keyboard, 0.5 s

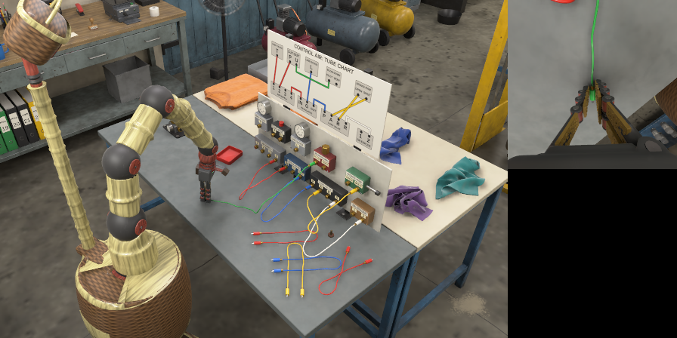R -229 1373 1571, -10 100 2, -22 0 -98, 12. Base. Camera 1394, -1 61 79, 100 2 0

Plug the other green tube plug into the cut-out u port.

> d8 r69 w3 e5 x12
